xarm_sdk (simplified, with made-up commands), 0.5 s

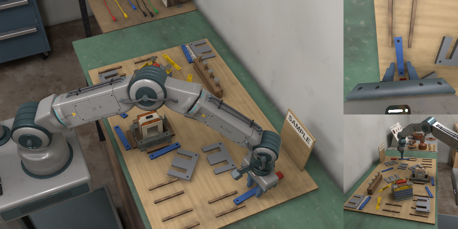R 630 -348 34, 1 1 -100, -15 99 0, 32. Base. Camera 143 -849 1138, 25 61 -76, 92 -39 -1
arm.set_servo_cartesian([630.2, -347.6, 33.7, 179.7, 0.4, -171.6])
arm.set_gripper_position(247)
base.move(0.0, 0.0, 0.0)

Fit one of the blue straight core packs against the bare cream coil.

arm.set_servo_cartesian([630.2, -347.4, 25.1, 179.8, 0.5, -171.6])
